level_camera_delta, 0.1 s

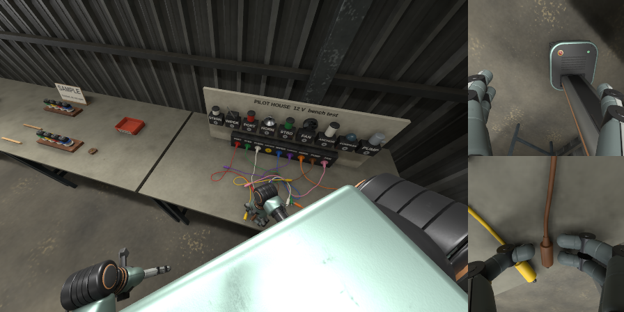R 99 797 217, -9 99 -10, 70 -1 -71, 25, tips 0 -21 130, 12 20 130, -12 21 130. L -301 667 -19, 1 100 0, 93 -1 36, 126, tips 0 75 145, 12 -74 147, -12 -74 147. Base. Head -26 53. Camera 799, 0 80 60, 100 0 0

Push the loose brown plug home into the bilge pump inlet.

R500501500500500500492t500503500i500496500m500497500 L500500500 B500500500
